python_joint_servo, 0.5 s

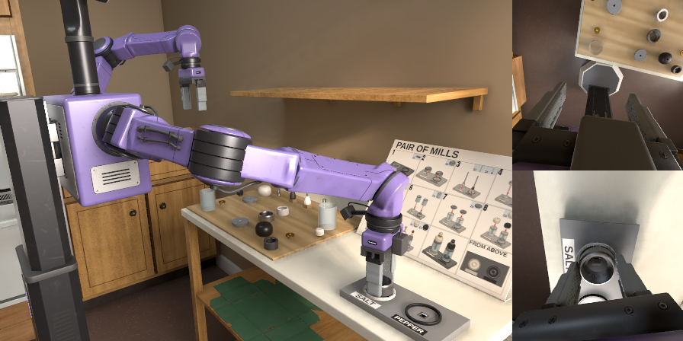R joints 60 87 102 76 -62 -86 91, 418 -627 42, 0 1 -100, 98 21 0, 53. L joints 146 34 66 106 100 109 -153, 401 100 381, 0 0 -100, 0 -100 0, 94. Torso joints 732. Base. Camera -198 -1058 475, 57 79 -24, 80 -60 -5
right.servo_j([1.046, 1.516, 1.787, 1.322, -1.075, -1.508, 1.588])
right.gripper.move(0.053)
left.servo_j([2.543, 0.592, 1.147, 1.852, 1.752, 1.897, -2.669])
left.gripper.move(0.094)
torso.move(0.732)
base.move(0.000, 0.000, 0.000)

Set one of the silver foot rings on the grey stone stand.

right.servo_j([1.040, 1.509, 1.778, 1.313, -1.080, -1.489, 1.578])
right.gripper.move(0.040)
